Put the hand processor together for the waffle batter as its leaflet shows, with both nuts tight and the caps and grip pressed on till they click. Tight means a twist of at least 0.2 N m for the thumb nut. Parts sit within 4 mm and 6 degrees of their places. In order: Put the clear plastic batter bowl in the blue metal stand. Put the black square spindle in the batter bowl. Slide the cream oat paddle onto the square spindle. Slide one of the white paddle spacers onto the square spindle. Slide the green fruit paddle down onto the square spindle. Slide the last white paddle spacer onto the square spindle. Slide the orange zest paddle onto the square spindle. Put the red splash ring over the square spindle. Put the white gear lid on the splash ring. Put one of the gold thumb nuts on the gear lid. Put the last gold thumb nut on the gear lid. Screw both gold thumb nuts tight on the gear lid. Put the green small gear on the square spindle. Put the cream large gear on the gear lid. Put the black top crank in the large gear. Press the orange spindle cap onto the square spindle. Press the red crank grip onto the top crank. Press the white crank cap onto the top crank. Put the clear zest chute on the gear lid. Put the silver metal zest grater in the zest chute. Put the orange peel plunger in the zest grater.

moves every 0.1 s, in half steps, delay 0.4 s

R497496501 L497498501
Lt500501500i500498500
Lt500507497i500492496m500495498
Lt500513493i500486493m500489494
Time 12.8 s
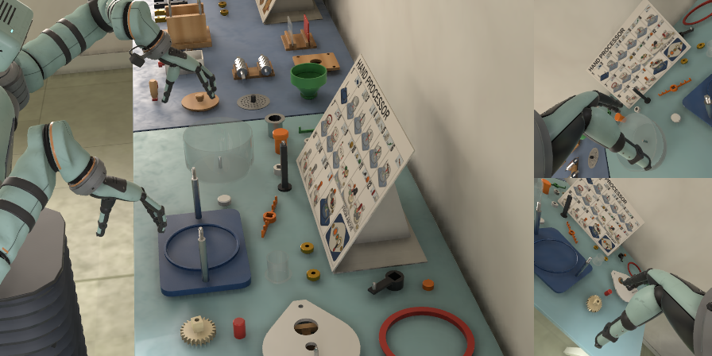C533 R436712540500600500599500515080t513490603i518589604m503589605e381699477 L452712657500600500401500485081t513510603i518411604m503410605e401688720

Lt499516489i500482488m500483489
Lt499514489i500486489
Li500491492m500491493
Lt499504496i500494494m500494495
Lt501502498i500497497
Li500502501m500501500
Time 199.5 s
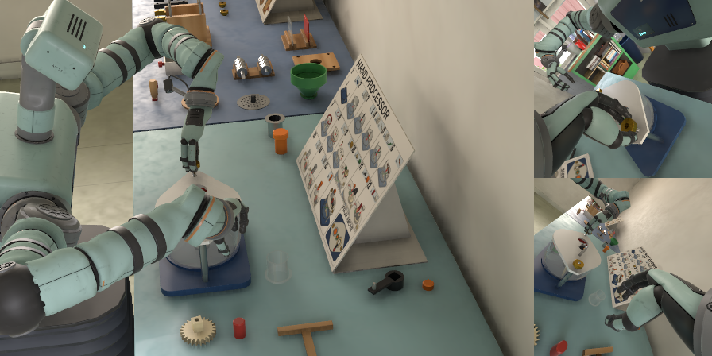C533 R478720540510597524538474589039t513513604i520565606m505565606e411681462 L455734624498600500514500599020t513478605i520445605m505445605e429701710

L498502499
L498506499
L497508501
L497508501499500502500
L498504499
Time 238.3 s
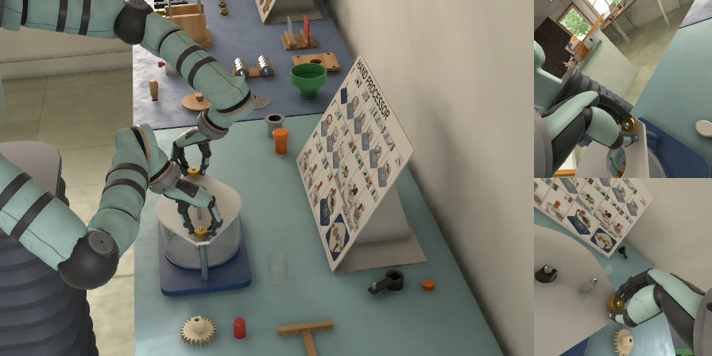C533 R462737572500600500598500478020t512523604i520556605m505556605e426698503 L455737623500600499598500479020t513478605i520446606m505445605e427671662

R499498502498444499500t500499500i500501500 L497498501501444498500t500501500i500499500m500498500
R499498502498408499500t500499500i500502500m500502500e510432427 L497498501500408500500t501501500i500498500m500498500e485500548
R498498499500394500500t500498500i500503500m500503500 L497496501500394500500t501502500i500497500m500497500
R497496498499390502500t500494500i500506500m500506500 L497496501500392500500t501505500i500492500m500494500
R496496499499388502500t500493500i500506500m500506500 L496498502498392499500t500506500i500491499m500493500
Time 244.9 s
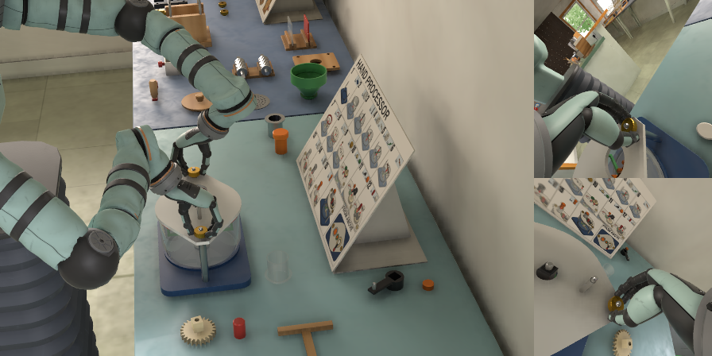C533 R462737571499600500599501488022t512520605i521555606m505554605e427696501 L455738623500600500599500489022t514480605i520445605m506445605e428670663

R496496499502392501500t501495499 L498496503498390499500t499505499m500493500
R498496499503400502500e536412507 L499498502498400499500t498503499
R503494499502410501500i499502500m501503500 L499498502498408499500t498501500
R506494499500414500500i499500500e521486526 L499498502498410499500
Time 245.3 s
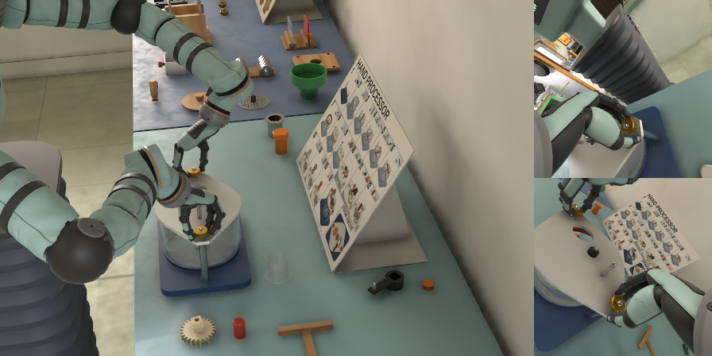C533 R462738571500600498569501572030t512517605i521560606m505559605e429677485 L455738624500600501569500572030t515483605i520440605m506441605e420671681

R503494499502410501500 L499496502498408499500
R497496501503408502500 L497496501498408499500
R496496502502412501500 L494496498498412499500
R496496502502416501500 L493496496498418499500e469532518
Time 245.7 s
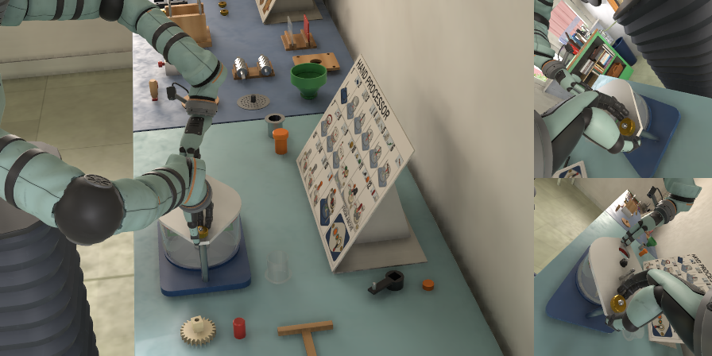C533 R462738571501600498505502600038t513514604i520565605m505565605e435665487 L455738624500600501504499600038t513487605i520435605m506436605e410669695

R497496501499416502500 L496496495498418499500e456580511
R497496501497404501500 L500496500499404497500
R499498502498392499500 L500496500501392496500
R499498502500388500500 L500496500501388496500
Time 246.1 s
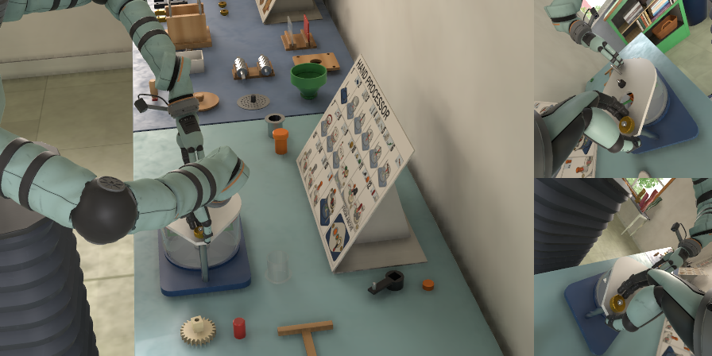C533 R462738571500600501442500582039t513514604i520565605m506565605e438671497 L454738624498600501442498581038t513487605i520435605m506436605e405667700

R497496501498398499500 L501496498501398496500
R498496499498440499500 L499494497502438494500
R498496499497480501500 L498494496
hold
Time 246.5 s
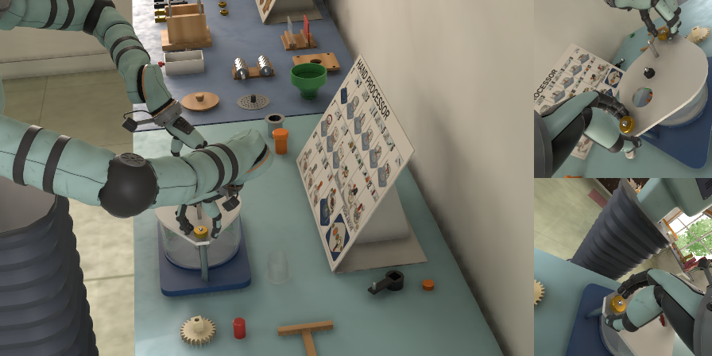C533 R462738572500600501402500517039t513514604i520565605m506565605e443671516 L454738624498600499402498517038t513486605i520435605m506436605e401685696

hold
Rt500503500i500497500m500497500 L498496499500500500500t500496500i500503500m500503501
Rt500505500i500495500m500496500 Lt500494500i500505500m500504501
Rm500496500 L498498499t500494500i500505500m500505500
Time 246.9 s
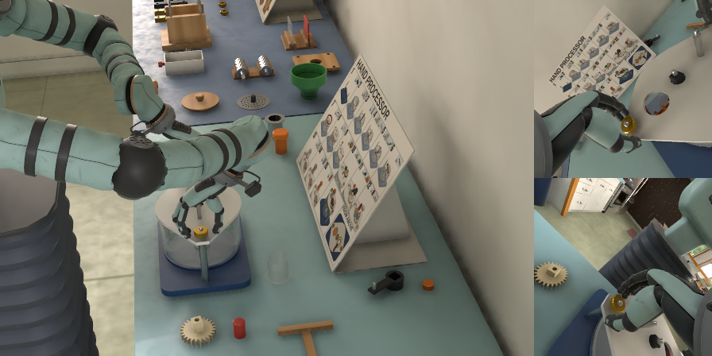C533 R462738572500600500400500490039t513514604i520565605m506565605e444671522 L455738624501600500401501490038t513486605i520435605m506436605e401691691

Rt500504500i500496500m500496500 Lt500495500i500505500m500506500
Rt500503500i500496500m500496500 Lt500495500i500505500m500506500
Rt500503500i500496500m500496500 Lt500495500i500505500m500505500
Rt500503500i500496500m500496500 Lt500495500i500499500m500500499
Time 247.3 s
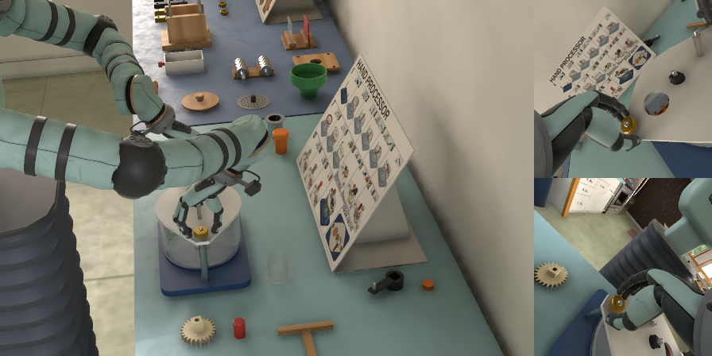C533 R462738572500600500400500490031t513517604i520561605m506561605e444671522 L455738624500600500401500490030t513482605i520440605m506439606e401691691

Rt500504500i500501500m500501500 Lt500495498i499503499m500504498
Rm500501500 Lt501487496i499508498m499508497
Rt499500500i500499500m500499500 Lt502479492i498513496m499513495
Rt501509498i500494499m499494499 Lt502477492i498514496m499513495
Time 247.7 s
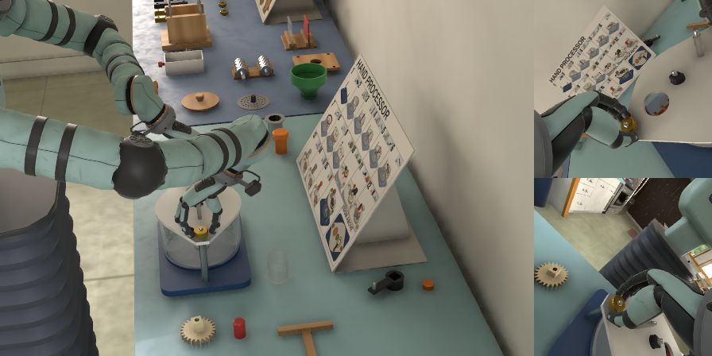C533 R462738572500600500400500490024t513521604i520557605m506558605e444671522 L455738624501600500401500490023t513478605i520442606m506443606e401691691

Rt502518495i499490498m499490497
R497498498501510498500t502523492i499488497m499488496 L498496499500510500500
R497498498501546498500e498498467 L498496499502546501500
R496496499500582500500t503523491i498488496m500488495 L498496499502582501500t503477491
R496496499500598500500 L497496498499598502500
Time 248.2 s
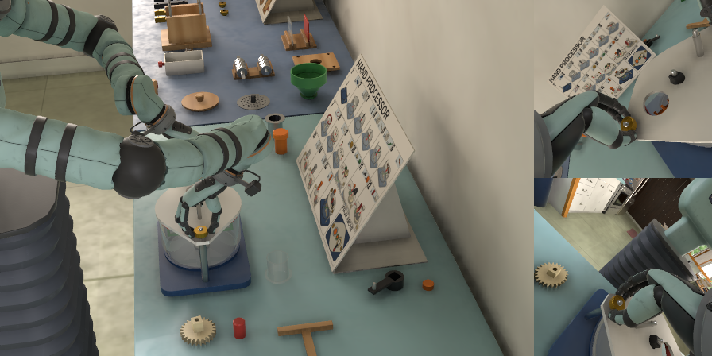C533 R462738572500600500400500490021t513523604i520557605m505557605e444671522 L455738624500600500400500490019t513476604i520443605m504445605e401691691

R496496499500600500500 L497496498499600502500
R497496498501596498500 L496496499499596502500
R497498498503590499500e475494430 L496496499497590501500
R497496498503570499500 L497496498498570499500
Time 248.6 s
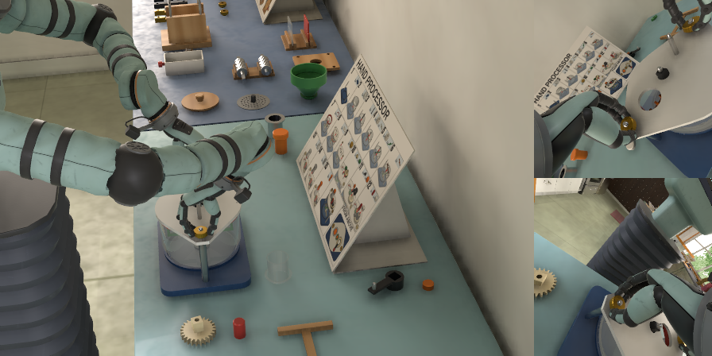C533 R462738572500600499406501533019t513524604i520555605m505555605e443671510 L455738624500600501406499533019t513476604i520444605m504445605e400680699

R497496498503548499500 L497496498498548499500
R497496501502538501500 L496496499500538500500
R497496501500536500500 L496496499500536500500
R497496501500536500500 L497496498500538500500
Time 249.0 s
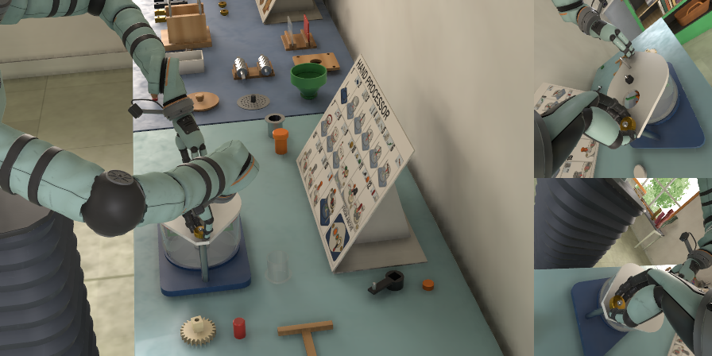C533 R462738571500600499450501586019t513524604i520556605m505555605e438670495 L455738624500600501449500586019t512476604i520444605m504445605e405667700

R498496499500534500500 L497496498502538501500
R498496499500534500500 L494496498502536501500
R498498499500536500500 L494496498500536500500
R497496501501536498500 L494496498500538500500
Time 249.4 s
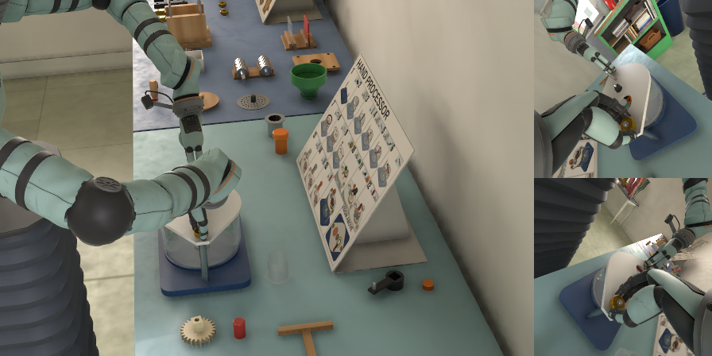C533 R462738571500600499478501598019t513524604i520555605m505555605e435668490 L455738624500600500476500597019t513476604i520444605m504445605e407667698

R496496499499536497500 L494496498500538500500
R496498499500536500500 L494496498500536500500t502477491m501510496
R497496501500536500500 L494496498500536500500
R496496499500536500500 L494496498503538499500
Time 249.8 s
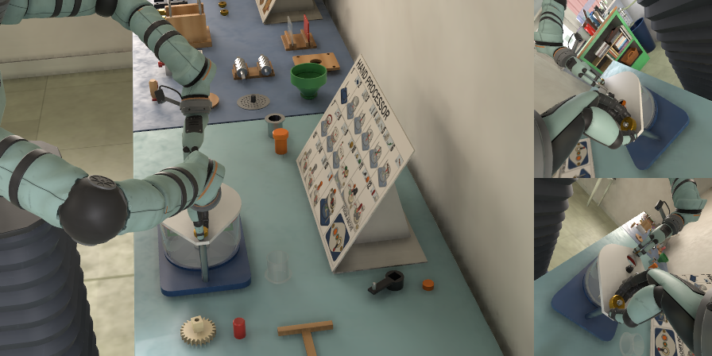C533 R462738571499600499505501600019t513524604i520556605m505555605e435665487 L455738624500600500504500600019t513476604i520444605m504445605e410670694

R497496501500536500500 L496496499503538499500e523498472
R497496501500536500500 L496496499500538500500
R497496501500536500500 L494496501500536500500t502479493i499510497m500509497
R497496501500536500500 L494496501503536499500t502478492i499511497
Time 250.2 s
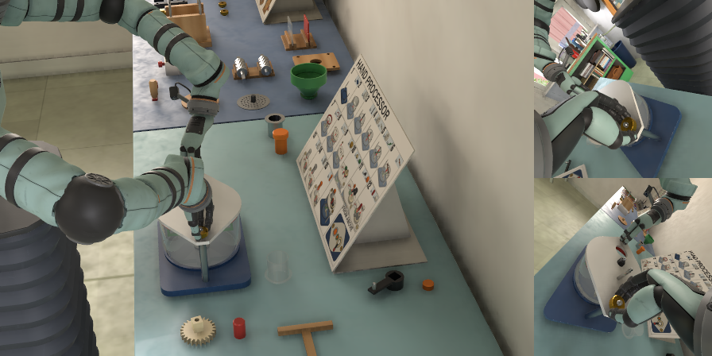C533 R462738571500600499532501595019t513524604i520555605m505555605e433665485 L455738624500600499531501595019t512477604i520444605m505445605e413672690

R497496501500538500500 L494496501503538499500t502476491i498512496m500510496
R497498501501538498500 L494496501502538501500
R497496501501536498500e499520509 L494496501502538501500
R498496499498536499500 L494496501501538498500
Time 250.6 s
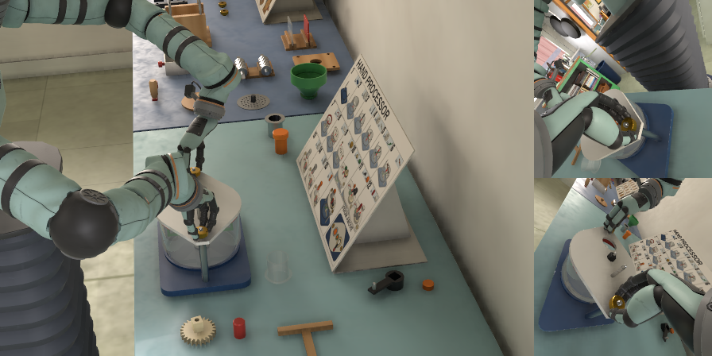C533 R462738571499600499557501582019t513524604i520555605m505555605e431671484 L455738624500600499556501583019t512477604i520445605m505445605e417672684

R497496501498534499500 L494496501501536498500
R498496499500522500500 L494496501503522499500
L494496501503508499500
hold
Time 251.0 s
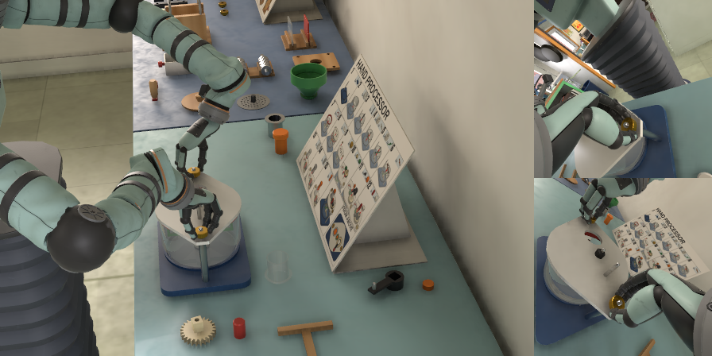C533 R462738571499600500578500563019t513524604i520555605m505555605e430676486 L455738623500600499577501564019t514477604i519445605m504446605e421672678

Lt498476491m501508497
Rt502519493i498491497m500492497 Lt498481493i499509497m500507497
R498496499500498500500t501507498i499496499m500497499 L496496502502498501500t499492498i500504499m500503499
R498496499500490500500t500499500i500501500m500501500 L496496502502490501500t500501500i500499500m499500500
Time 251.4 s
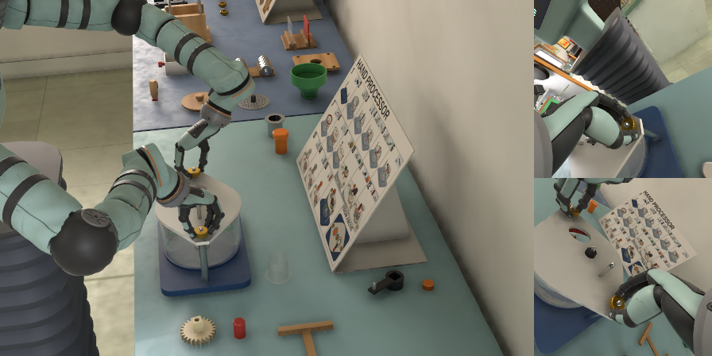C533 R462738571499600500585501552019t512524604i520555605m505555605e430678487 L455738623500600499585500553019t515477604i519445605m505446605e422672676

R497498501498458499500t500499500 L496496502501460498500t500501500i500499500m500499500
R497498501500424500500t500499500i500502500m500502500 L496496502501428498500t500501500i500498500m500498500e470496555
R496498499499412502500t500499500i500502500m500502500 L495498504500416500500t500501500i500498500m500497500
R496496499501412503500t500494500i500505500m500505500 L495498504500414500500t501504500i500495500m500494500
R498496499502418501500t500493500i500508500m500508500 L498498503500416500500t500507499i500493500m501492500
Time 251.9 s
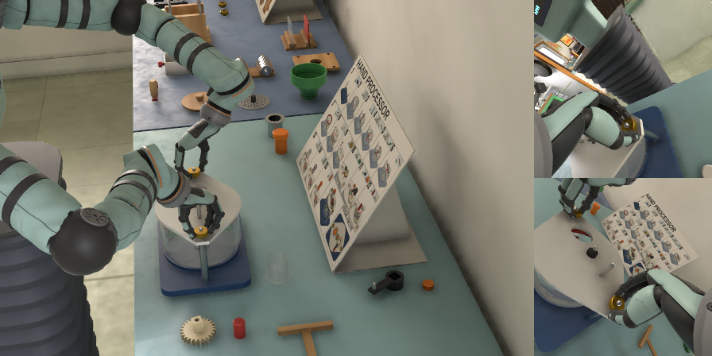C533 R462738571499600500581501559022t512522604i520557605m506557605e430677486 L455738623500600499580501560022t515479605i519444605m504446605e422672676

R504494501501422498500i500506500m500507500e512496518 L498498503500420500500t499506500
R502494501503420499500i500502500m500503500 L496498502501420498500t499503500i501497500m501496500
R497496501503416502500 L497498501501416498500t499500500
R498496499502414501500m500499500 L498498499500414500500
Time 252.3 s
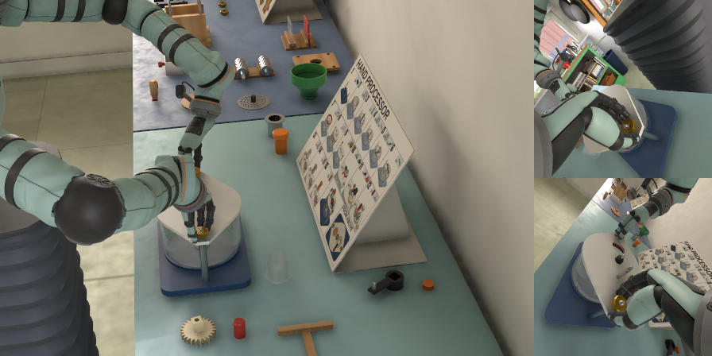C533 R461738571499600498522502597033t513517604i520563605m505562605e435661487 L455737623500600500522500598032t514484605i519438605m504439605e412670692

R499496502500414500500m500499500 L495498497498416499500e475514519
R499496502500420500500 L495496497497422498500
R499496502499452502500 L499494502498450496500
R499496502499484502500 L499496502499482497500
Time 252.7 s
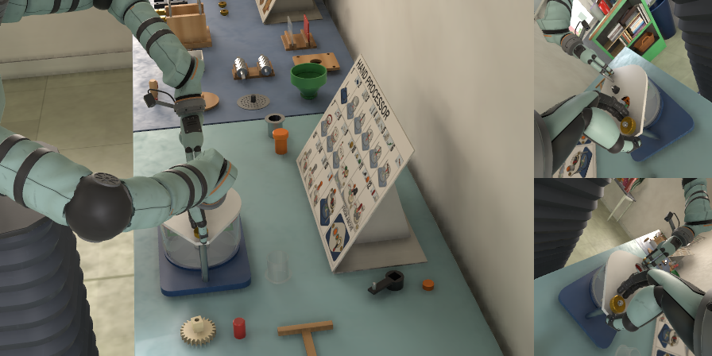C533 R462738571500600499460501592038t513514604i520565605m505566605e437668493 L455738624499600502460498592038t513487604i520436605m505436605e408664699

R498498499498498499500 L498498499501496498500
hold
hold
hold
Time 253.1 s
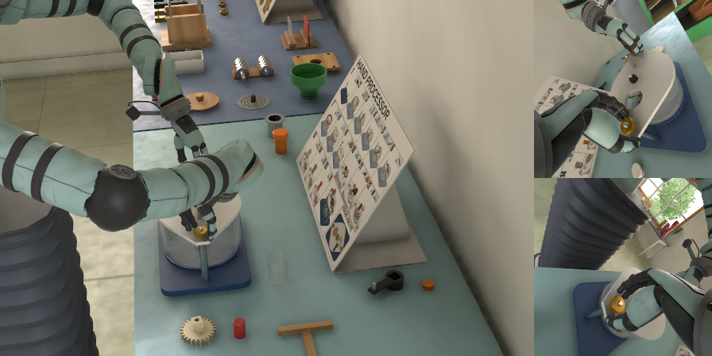C533 R462737572500600500428500570038t513514604i520565605m505565605e440670502 L455738624500600500429500571038t513486604i520436605m505436605e403671701

hold
Rt500505500i500495500m500495500 Lt500495500i500505500m500505500
hold
Ri500495500m500495500 Lt500495500i500505500m500505500
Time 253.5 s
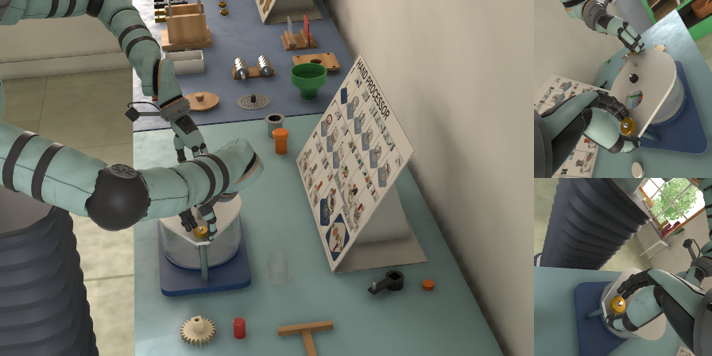C533 R462738571500600499429500570038t513514604i520565605m505565605e440670502 L455738624500600500429500570038t513486604i520436605m505436605e403671701

Rt500504500i500495500m500495500 Lt500496500i500505500m500505500
Ri500496500m500495500 Lt500496500i500505500m500505500
Rt500503500i500495500m500495500 Lt500496500i500505500m500505500
Rt500504500i500495500m500500499 Lt499496500i499500500m500499500
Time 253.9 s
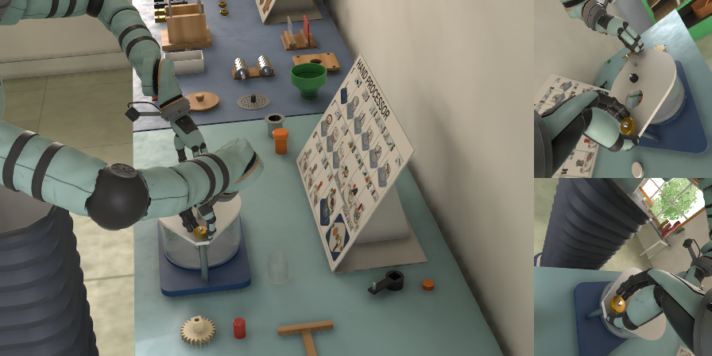C533 R462738572500600499429501570030t513518604i520560605m505561605e440670502 L455738624500600500429500570030t513483604i520440605m505440605e403671701

Rt500499500i499500500m500499500 Lt500499500i500501500m500502500
Rt501510498i499495499m500494498 Lt501489497i499507498m500507497
Rt502519494i498491497m500489496 Lt502479493i498513496m500513495
Rt501517495m500491497 Lt503473489i498516495m499516493
Rt501518494i499490497m499490496
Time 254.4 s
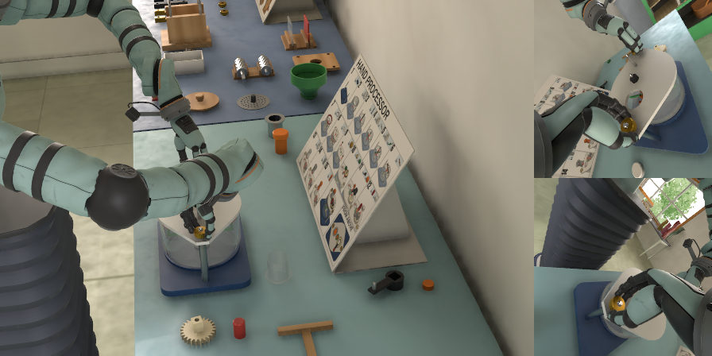C533 R462738572500600499429501570023t513521605i521556606m505557605e440670502 L455738624500600500429500570023t513479605i520443606m505442606e403671701

R498496499500508500500 L499496502500508500500t501480493i498512496m499512495
R498496499501520498500 L501496503500522500500t501481494i498510497m500511496
R498496499503530499500 L501496503500530500500t500480493i498511496m500512495
R498496499502534501500 L499496502500532500500t500477491i498513496m500513495
R500496500500534500500t504519494m500489496 L499496502500532500500t500474489i498515495m500514494
R500496500500534500500t505521492i497489496m500487495 L499496502500534500500t499473489i498516495
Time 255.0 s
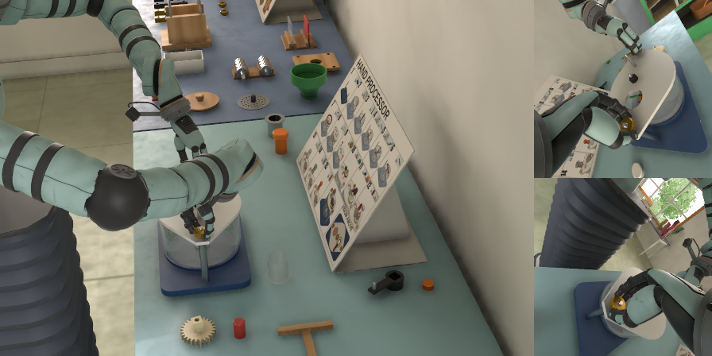C533 R462738571500600499432501573019t513523604i521555605m505556605e440670500 L455738624500600500433500574019t514477604i520445605m505445605e404669701

R500496500500534500500t506524490i497488495m499486494e493488481 L497496501500534500500
R500496500501534498500t506525490i497487495m499485494 L497496501500534500500t497474489i497517494
R500496500501532498500 L497496501502534501500
R500496500500534500500t507525490 L497496501502534501500
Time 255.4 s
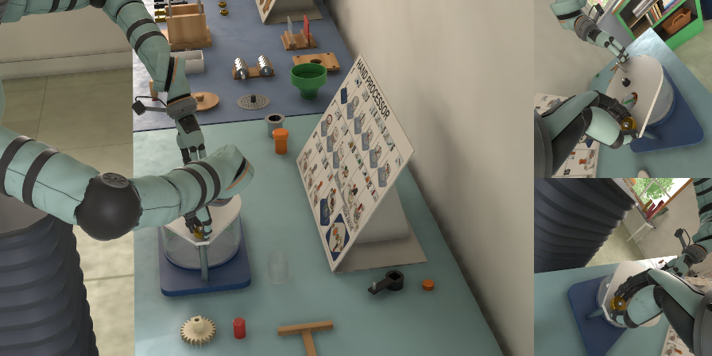C533 R462738571500600500452500588019t510524604i521554605m505556605e437670494 L455738624500600500452500588018t517476604i520444605m505446605e407664699

R500496500498534499500 L497496501500534500500t494474489
R500496500498534499500 L497496501500534500500
R500496500500528500500 L496496499500528500500
hold
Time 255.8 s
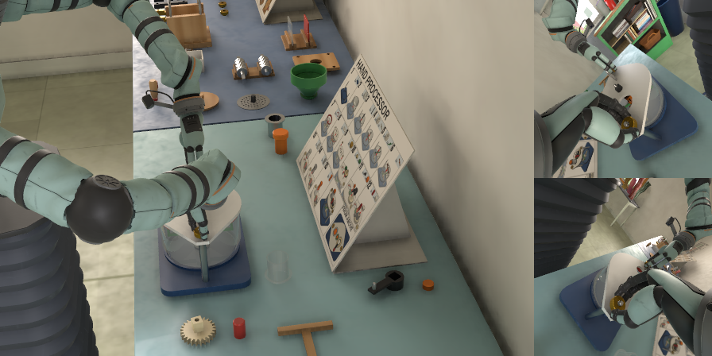C533 R461738571500600500475500597018t510524604i521554605m505556605e436667490 L456738624500600500476500597018t519476604i520444606m505446605e409665697

Rt510525490 L497496501500504500500t491474489
hold
hold
R503496499500498500500t506513496i498494498m499492497 L497496501500498500500t495487496i499509498m500506498
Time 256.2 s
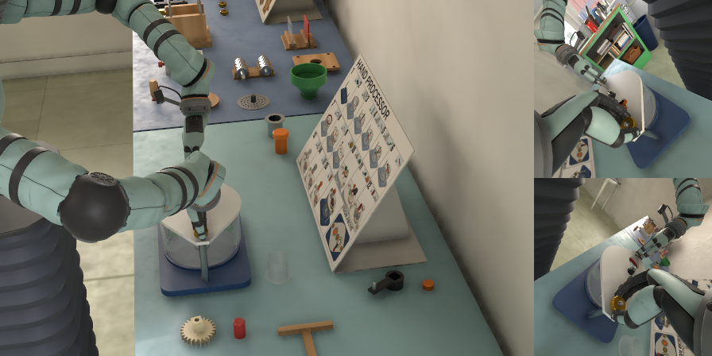C533 R461738571500600500496500600018t508524603i521554605m506556605e435665488 L456738624500600500497500600017t519475604i520444606m504447605e410668696

R503496499500490500500t499500500i500499500m500499500 L497496501500488500500t501500500i500501500m500501500
R503496499498460499500t500499500i500501500m500501500 L496496502502458501500t500501500i500499500m500499500
R501498498498428499500t500499500i500501500m500502500 L498498503503426499500t499501500i500499500m500498500
R500498500500416500500t500498500i500501500m500502500 L494498501500416500500t499502499i500499499m500499499e482492519
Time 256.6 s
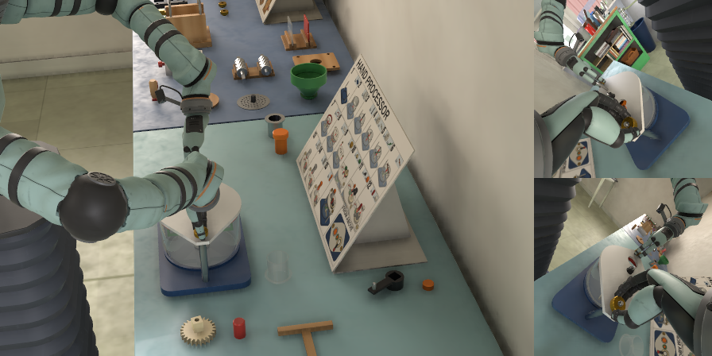C533 R461738571500600500496500600018t508524603i521554605m506556605e435665488 L456738624500600500497500600017t519476604i520444606m504447605e409668696

R499498502500416500500t500497500i500501500m500502500 L494496498498418499500t500503499i499498499m500499499
R497496501500438500500t501492500i499507499m500507499 L498496499498438499500t498508500i499492499m501492499
R497496501500472500500t503493501i499509500m500505500 L500494500498470496500t496507501i500493500m501491500
Ri499506500 L497496498499492497500t495505501i501496500m501494500
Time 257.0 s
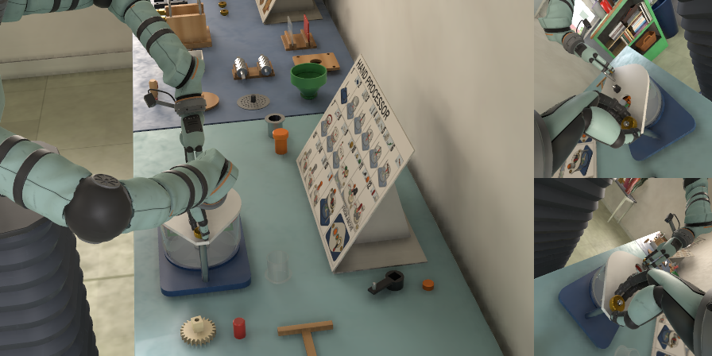C533 R462738571501600500466501594023t509522604i521557605m506558606e437668492 L456738624500600501466499594022t519477604i520441606m504444606e408663698

Rt503498500i499502500m500501500 Li501500500
Rt502499500i500499500 L499496497
Lt499500500
Rt501504500i500497500m500496500 Lt499496500i500503500m500503500
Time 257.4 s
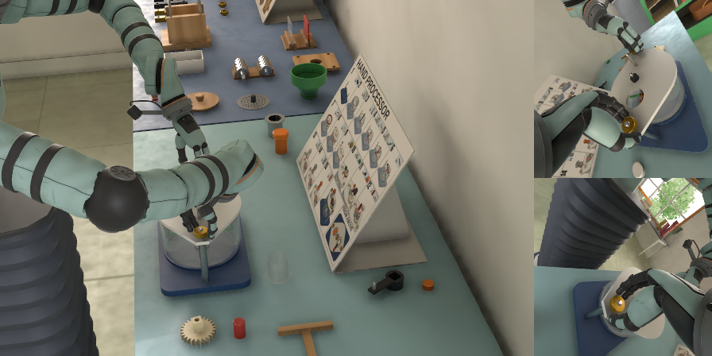C533 R462738572500600501429500570036t510515604i520565605m506564605e440671501 L455738624500600500429500570037t516484604i519435605m505436605e404669701

Rt500505500i500495500m500495500 Lt499495500i500505500m500504500
Rt500505500m500495500 Lt499495500m500504500
Rt500504500i500496500m500495500 Lt500496500i500505500m500504500
Rt500504500i500496500m500495500 Lt500496500i500505500m500504500
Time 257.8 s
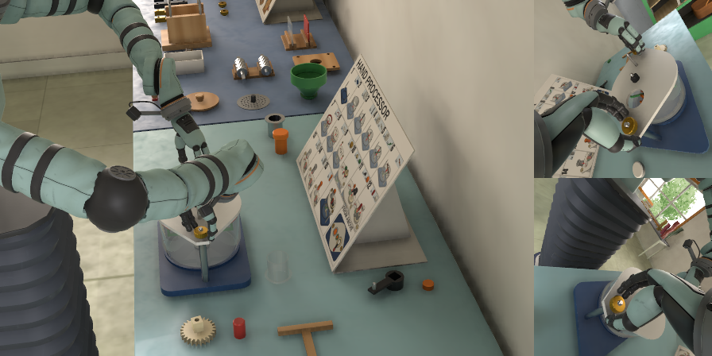C533 R462738571500600500429500570038t512514604i520564605m506565605e440671501 L455737624500600500429500570038t514486605i520435605m505435605e404669701

Rt500504500i500496500m500495500 Lt500496500i500505500m500504500
R498496499t500504500i500496500m500499500 Lt500496500i500505500m500504500
Rt500500499i499500500m500499499 Lt500501500i500499500m500504501
Rt501511497i499495499m499493497 Lm500504501
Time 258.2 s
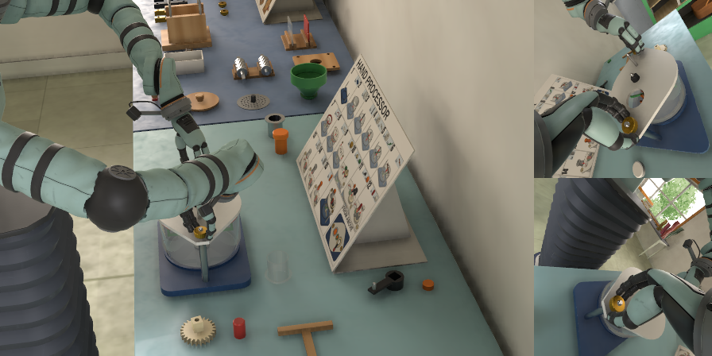C533 R462738571500600500429500570026t513520604i520559605m506558605e440671501 L455737624500600500429500570026t513480605i520441605m505440605e404669701

Rt502521493i499490497m499488495 Lt500492498i499505499m500502499
Rt502519494i499490497 Lt501481494i498511497m500506496
Rt501518494i499490497m500489496 Lt501482495
R498496499500504500500 L497498501500504500500t502480494i499510497m500508497
R497496498500516500500 L498498499500516500500t502480493i499511497
